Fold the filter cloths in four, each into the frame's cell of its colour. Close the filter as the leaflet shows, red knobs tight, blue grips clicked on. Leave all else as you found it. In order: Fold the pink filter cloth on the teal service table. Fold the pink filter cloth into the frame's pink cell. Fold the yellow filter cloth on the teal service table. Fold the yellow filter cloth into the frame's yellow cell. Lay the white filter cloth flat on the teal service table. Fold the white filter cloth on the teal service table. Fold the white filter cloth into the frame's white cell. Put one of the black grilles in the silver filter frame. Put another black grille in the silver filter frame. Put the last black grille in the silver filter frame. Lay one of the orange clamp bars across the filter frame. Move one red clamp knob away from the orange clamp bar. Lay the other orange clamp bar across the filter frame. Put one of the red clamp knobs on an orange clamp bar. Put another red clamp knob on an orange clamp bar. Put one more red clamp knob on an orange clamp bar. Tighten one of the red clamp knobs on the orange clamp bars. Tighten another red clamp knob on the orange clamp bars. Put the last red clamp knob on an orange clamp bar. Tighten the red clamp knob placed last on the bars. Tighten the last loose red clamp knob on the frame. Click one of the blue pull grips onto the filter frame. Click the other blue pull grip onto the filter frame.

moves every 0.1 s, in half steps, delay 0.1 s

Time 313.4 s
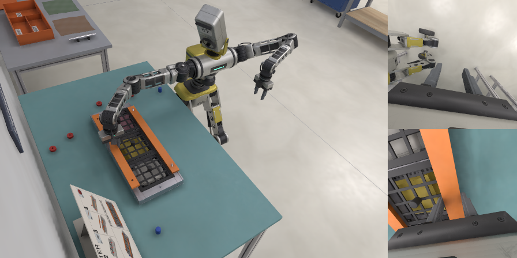C546 R429802490499600501416500446040e444755560 L626786596500600500556500417050e667726655

R500504500
hold
hold
hold
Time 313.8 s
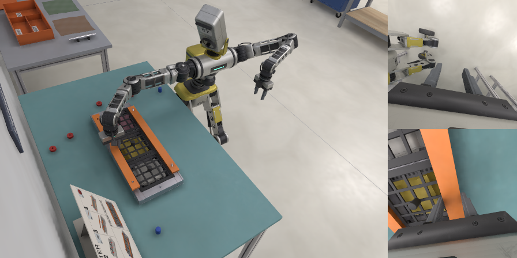C546 R429803490499600501416500446040e444755560 L626786596500600500556500417050e667726655

R500500500
R500504500
R500510500
R500512500
R500512500
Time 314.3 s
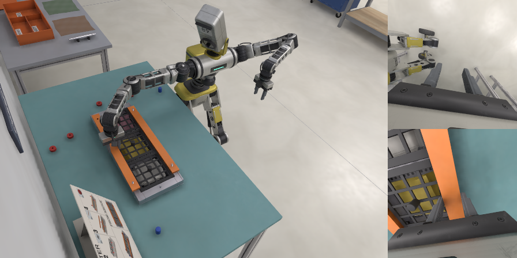C546 R429804490499600500416500446040e444755561 L626786596500600500556500417050e667726655

R500516500
R500522500499498498500
R500526500
R500530500
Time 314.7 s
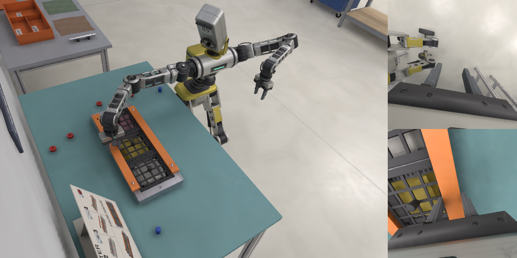C546 R429804490500600498416499446040e443755561 L626786596500600499556500417050e667726655

hold
R500530500
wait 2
R499516498
R499504498
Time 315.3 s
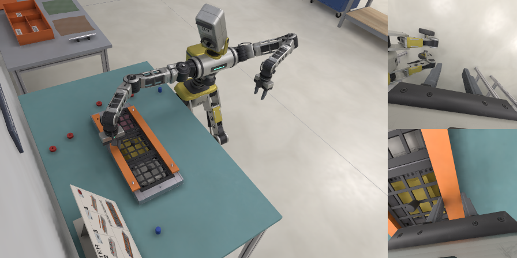C546 R429805490500600498416499446040e443755562 L626787596500600499556500417050e667726655

R499502498
hold
hold
R498500501
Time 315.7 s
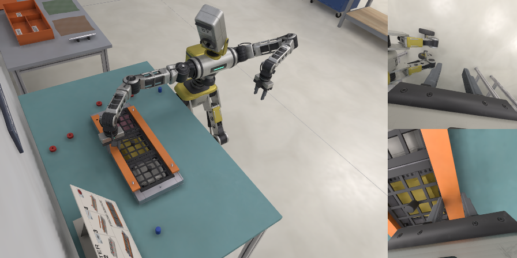C546 R429805490500600499416500445040e443755561 L626786596500600500556500417050e666726655

R498502501
R498504501
hold
hold
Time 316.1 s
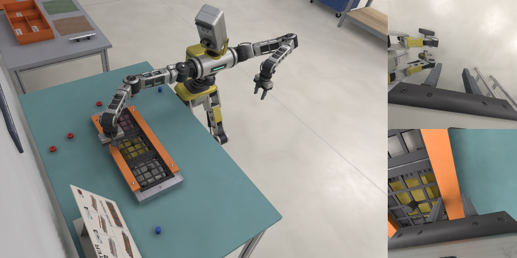C546 R428806490501600499417500445040e443755561 L626786596500600500556500417050e666726655

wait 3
R500500500
hold
hold
R501504502
R501510502
R501512502
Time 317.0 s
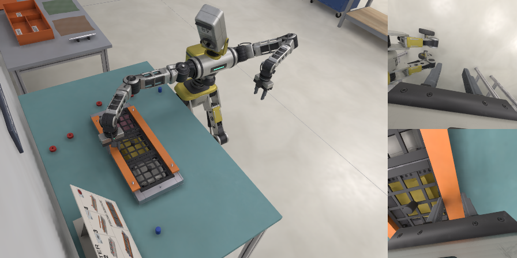C546 R429807490501600498416500445040e443755561 L626786596500600500556500417050e667726655

R501512502
R501508502504500502500
hold
hold
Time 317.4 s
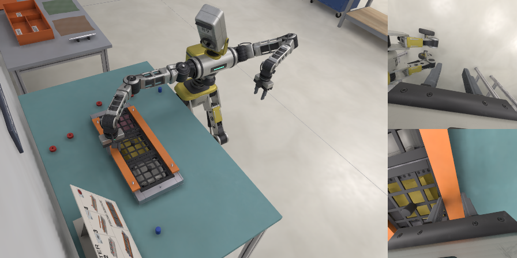C546 R429808490500600499416499445040e443755561 L626786596500600500556500417050e667726655

R500504500503500501516
hold
hold
hold
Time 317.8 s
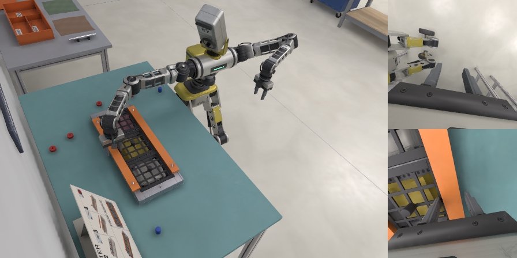C546 R429808490500600500416500445055e444755561 L626786596500600500556500417050e667726655

hold
hold
R500486500
R500470500
R500460500
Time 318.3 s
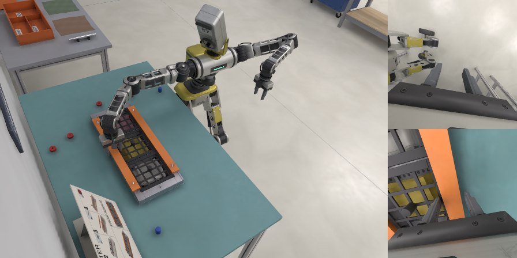C546 R429806490500600500416500445056e444755560 L626786596500600500556500417050e667726655

R498462501500498500500
R493470507500490500500
R486476511500482500500
R477478519500474500500
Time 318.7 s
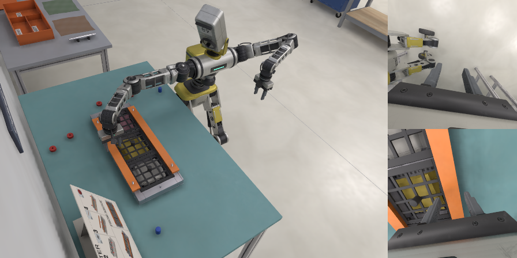C546 R428799491500600500419500441056e444755561 L626786596500600500556500417050e667726655

R472480523500468500500
R467486526501466502500e489502516
R465492527500466504500
R463498528503466508500
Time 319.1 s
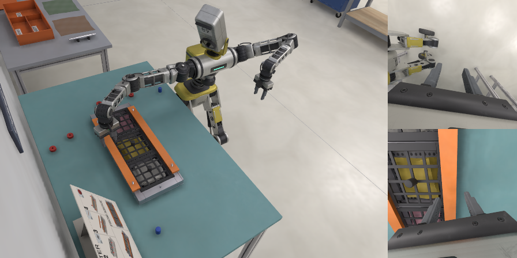C546 R421795496499600500435500424056e441754565 L626786596500600500556500417050e667726655

R460502530502466511500
R460502530502466511500
R458500531502468511500
R458500531502468511500
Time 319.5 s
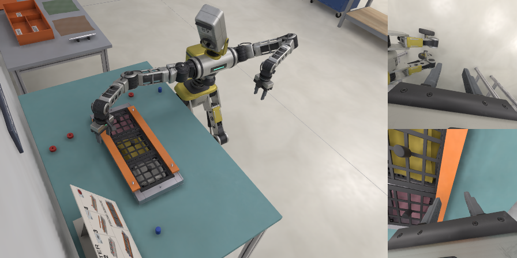C546 R413795503492600501457497410056e438753571 L626786596500600500556500417050e667726655

R457502530502466511497
R457502530502466511500
R455500531502468511500
R454500529502468511500
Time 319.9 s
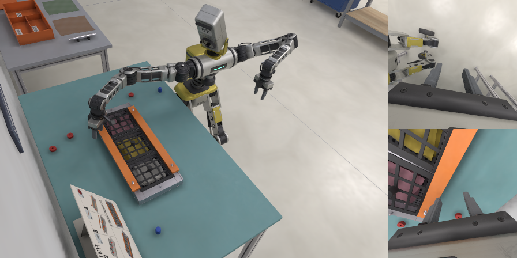C546 R403796509484599499481496402053e436752578 L626786596500600500556500417050e667726655

R454502529504466510500
R452502528504466510500
R451502527502468511500
R449502525502468511500
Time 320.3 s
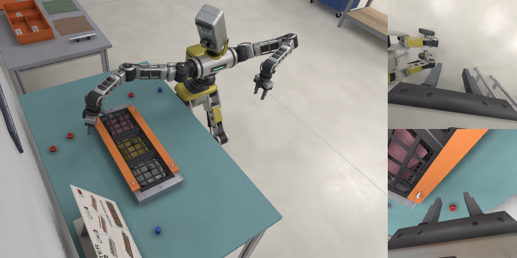C546 R393796515477597496507498400053e434751584 L626786596500600500556500417050e667726655

R450502522502468511500e496508524
R446510520499468513500
R443520515495468515497
R437534509495468515500
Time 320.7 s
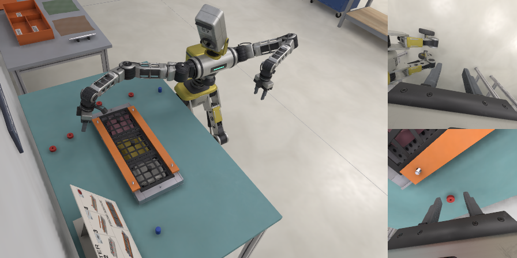C546 R382798520470595490531500405053e433752589 L626786596500600500556500417050e667726655

R437546505494470513500
R447540503493478511500
R465526501495486508500
R483512499499492506500
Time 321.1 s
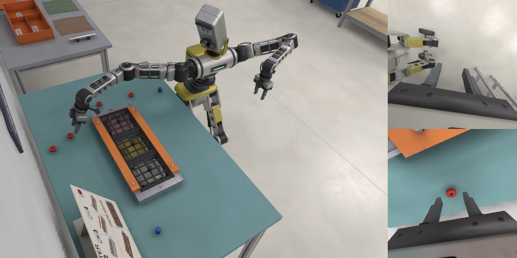C546 R369806521464591480548500412050e433756589 L626786596500600500556500417050e667726655

hold
R500500500
hold
R500502500
R496508498
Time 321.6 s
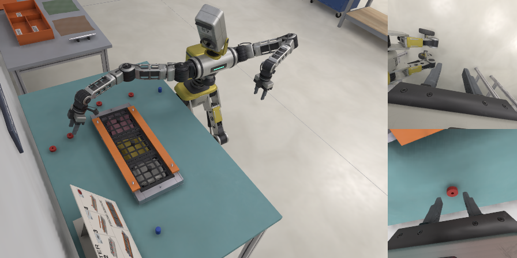C546 R368807521463591479550500414050e433757589 L626786596500600500556500417050e667726655

R495516496
R491524494
R489528493
R487530494
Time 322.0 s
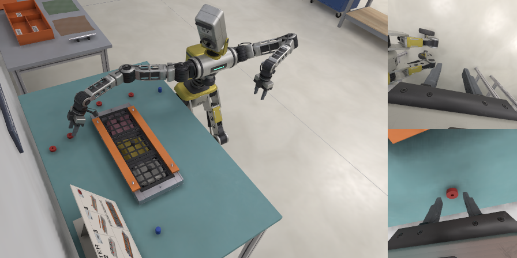C546 R367811520463591479550500414050e434759586 L626786596500600500556500417050e667726655

R489530493
R491524494
R494514494
R497506499
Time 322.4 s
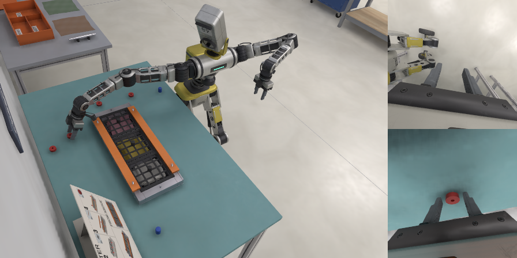C546 R364817519463591479550500414050e435761582 L626786596500600500556500417050e667726655

hold
hold
R498500501500500500470
hold
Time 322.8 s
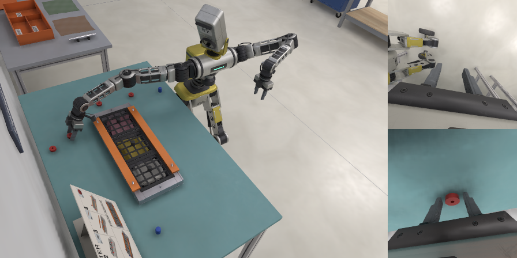C546 R364817519463591479550500414041e435761582 L626786596500600500556500417050e667726655

hold
hold
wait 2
R502474499
R506446498499498498500
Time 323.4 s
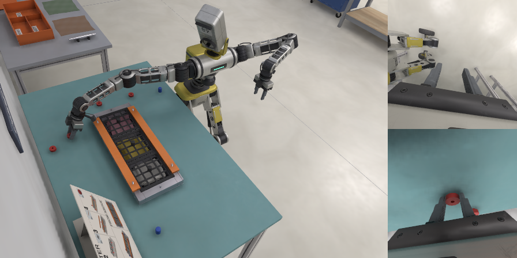C546 R364815519463591479550500414032e435760582 L626786596500600500556500417050e667726655

R514430500
R523428499500496500500
R540436496501492502500
R557446492500488500500
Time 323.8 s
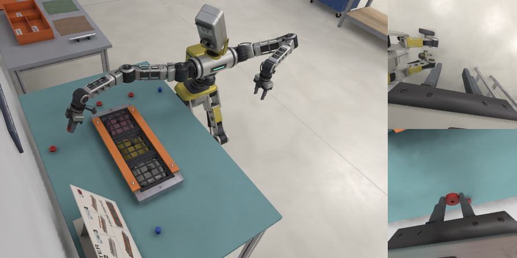C546 R370800518464591478554500416032e433755588 L626786596500600500556500417050e666726655

R576458490500486500500
R591468487500484500500
R595482485499482498500
R592492484501482497500
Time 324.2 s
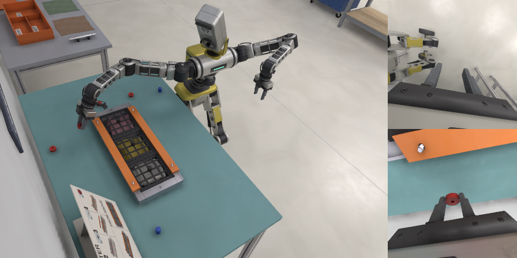C546 R388793516467590473563500422032e433752597 L626786596500600500556500417050e666726655

R589500484501482497500
R589502484500482500500
R589502484500482500500
R591500483501482497500e499508503
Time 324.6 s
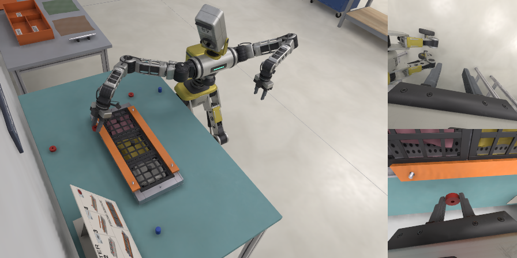C546 R407792512470590469573501432032e433751600 L626786596500600500556500417050e667726655

R591500483501482497500
R591502483500480500500
R593502482500480500500
R593500482500482500500
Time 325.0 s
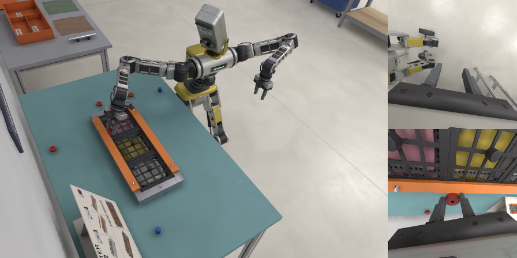C546 R427793508475590465582500443032e433751599 L626786596500600500556500417050e667726655

R591500480502482499500
R590500478501482497500
R589500477499482498500e503510463
R588500475500482500500
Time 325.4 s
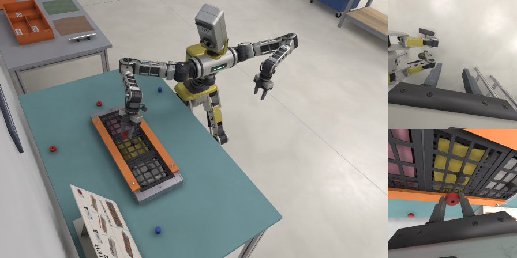C546 R447793504481591462589500454032e433752592 L626786596500600500556500417050e667726655

R587500473500482500500
R586500471500480500500
R583500471500480500500
R583502466500480500500
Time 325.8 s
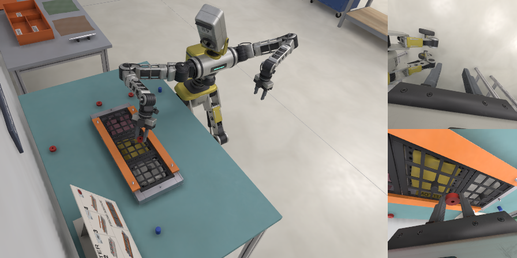C546 R465793498486591460594500467032e435752580 L626786596500600500556500417050e667726655

R582504465499480498500
R582508462499480498500
R580512459500480500500
R579516457500480500500
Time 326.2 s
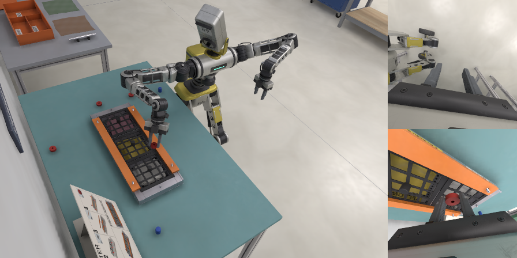C546 R483794489492591459598500482032e441754566 L626786596500600500556500417050e667726655

R578516455500482500500
R576516456499482498500
R558514465499484498500
R537508476498490501500
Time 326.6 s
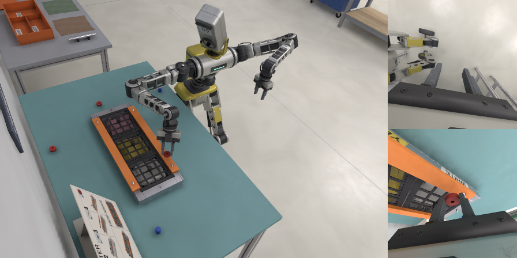C546 R499798480498591458600500495032e449757554 L626786596500600500556500417050e667726655

R517502489
R506500498500498500500
R500500500
hold
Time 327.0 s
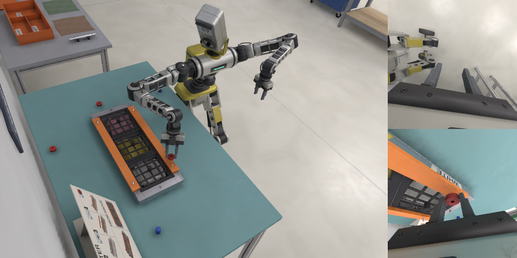C546 R501798479499591458600500497032e450757552 L626786596500600500556500417050e667726655

hold
R501500494
R502502489
R506502484
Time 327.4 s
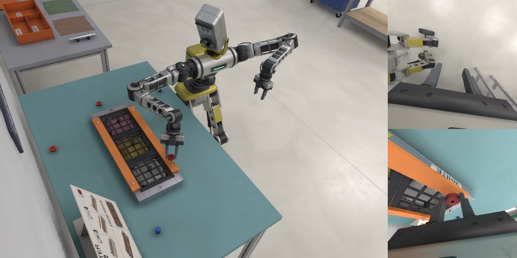C546 R501798478499591458600500497032e451758551 L626786596500600500556500417050e667726655

R507502481
R506502480
R506504480
R505502485
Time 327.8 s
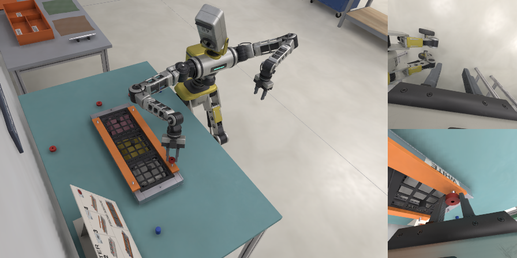C546 R503799474499591458600500497032e454759548 L626786596500600500556500417050e667726655

R504500491
R501500494
hold
hold
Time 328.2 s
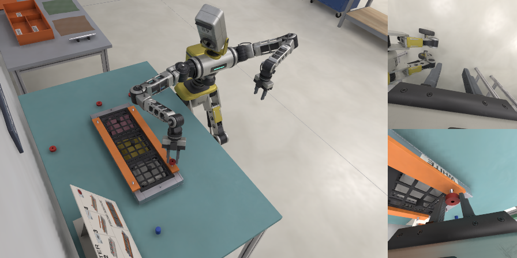C546 R503799472499591458600500497032e455759547 L626786596500600500556500417050e667726655

hold
R500502500
R500504500
R500506500
R500506500
R500506500
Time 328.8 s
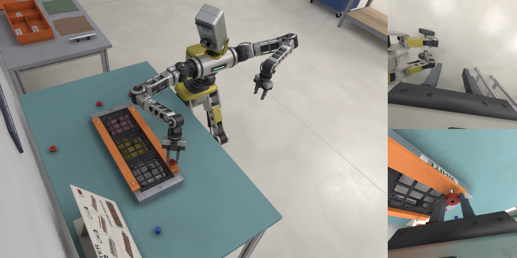C546 R503800472499591458600500497032e455759547 L626786596500600500556500417050e667726655

R500508500
hold
R500504500
hold
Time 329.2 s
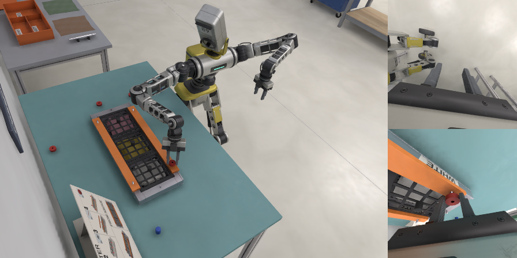C546 R503801472499591458600500497032e454759547 L626786596500600500556500417050e667726655

hold
hold
R500502500
R500504500
R498506501
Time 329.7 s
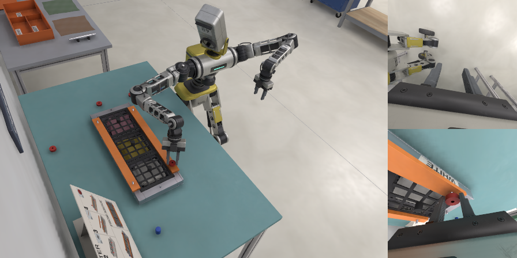C546 R503802472499591458600500497032e454759547 L626786596500600500556500417050e667726655

R501506502
R501506502
hold
hold
R501504502500500500518
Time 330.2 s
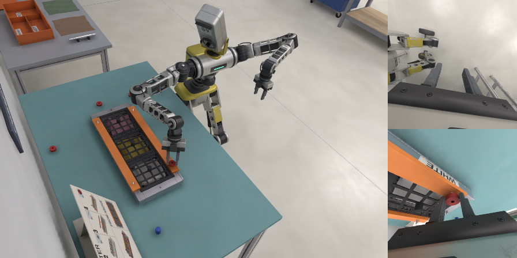C546 R503802472499590457600500497032e454759547 L626786596500600500556500417050e667726655

R501502502
hold
hold
hold
